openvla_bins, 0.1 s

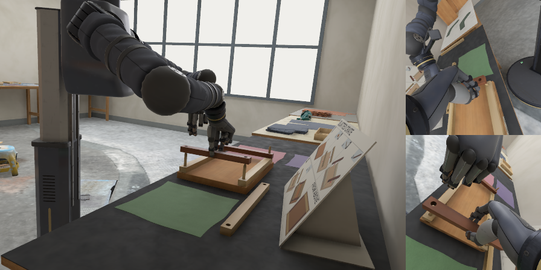R 41 57 1006, -10 97 20, 45 -14 88, 23, tips 15 26 124, 24 63 126, 6 64 125, -10 43 56, -22 42 51. L -35 -11 1085, -8 98 19, 19 -17 97, 0, tips 15 -41 124, 24 -50 125, 6 -50 125, -10 -41 61, -21 -40 55. Base. Camera 1160, 8 -98 -19

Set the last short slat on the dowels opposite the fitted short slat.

128 130 128 128 128 128 21 128 128 128 128 128 128 128 128 128 128 128 128 128 128 128 128 128 128 128 128 128 0 128 128 128 128 128 128 128 128 128 128 128 128 128 128 128 128 128 128
